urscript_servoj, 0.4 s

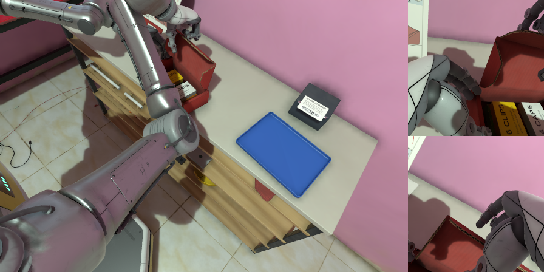R joints 61 -1 -40 84 3 -105 64, 700 85 915, 10 -2 -100, 98 -18 10, 50, tips 11 5 133, 17 97 135, 7 47 80, -11 43 71. L joints 45 64 -57 111 71 -29 72, 653 170 831, -12 -76 -63, -99 5 13, 53, tips 13 -17 134, 25 -85 136, 7 -86 135, -12 -86 131. Torso joints 616. Base. Camera 230 -359 1372, 45 30 -84, 66 -75 9
servoj([1.0601, -0.0162, -0.7029, 1.4609, 0.0591, -1.8383, 1.1112]) # right
rq_move(131) # right
set_thumb([0.011, 0.005, 0.133]) # right
set_index([0.017, 0.097, 0.135]) # right
set_middle([0.007, 0.047, 0.080]) # right
set_ring([-0.011, 0.043, 0.071]) # right
servoj([0.7822, 1.1222, -0.9892, 1.9309, 1.2351, -0.5148, 1.2512]) # left
rq_move(125) # left
set_thumb([0.013, -0.017, 0.134]) # left
set_index([0.025, -0.085, 0.136]) # left
set_middle([0.007, -0.086, 0.135]) # left
set_ring([-0.012, -0.086, 0.131]) # left
set_torso([0.616])
set_base([0.000, 0.000, 0.0000])

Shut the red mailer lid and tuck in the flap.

servoj([1.1015, 0.0287, -0.7479, 1.5716, 0.3132, -1.9984, 1.2477]) # right
rq_move(130) # right
set_index([0.017, 0.096, 0.135]) # right
servoj([0.7669, 1.1086, -0.9950, 1.9230, 1.2037, -0.5056, 1.2505]) # left
rq_move(116) # left
set_thumb([0.013, -0.016, 0.135]) # left
set_index([0.024, -0.090, 0.136]) # left
set_middle([0.007, -0.087, 0.136]) # left
set_base([0.000, 0.000, -0.0001])
